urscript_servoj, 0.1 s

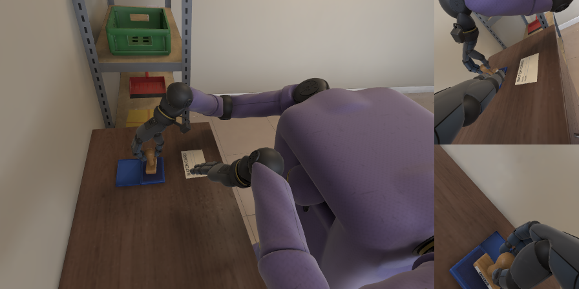R joints 63 39 -34 107 45 -94 30, 588 -249 84, -1 -1 -100, 99 15 -1, 23, tips 18 23 105, 26 61 106, 7 61 106. L joints 106 11 -91 116 -119 68 -116, 411 -84 86, 1 -1 -100, -67 74 -1, 26, tips 51 -88 63, 26 -130 85, 7 -130 85. Torso joints 254. Camera 563 302 607, -23 -71 -66, -97 23 9
servoj([1.0970, 0.6721, -0.5911, 1.8630, 0.7855, -1.6453, 0.5230]) # right
rq_move(183) # right
set_thumb([0.018, 0.023, 0.105]) # right
set_index([0.026, 0.061, 0.106]) # right
set_middle([0.007, 0.061, 0.106]) # right
servoj([1.8443, 0.2007, -1.5948, 2.0305, -2.0723, 1.1898, -2.0267]) # left
rq_move(176) # left
set_thumb([0.051, -0.088, 0.063]) # left
set_index([0.026, -0.130, 0.085]) # left
set_middle([0.007, -0.130, 0.085]) # left
set_torso([0.254])

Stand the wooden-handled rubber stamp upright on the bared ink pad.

servoj([1.0938, 0.6719, -0.5920, 1.8625, 0.7836, -1.6424, 0.5229]) # right
rq_move(228) # right
set_thumb([0.017, 0.036, 0.102]) # right
set_index([0.026, 0.052, 0.103]) # right
set_middle([0.007, 0.057, 0.106]) # right
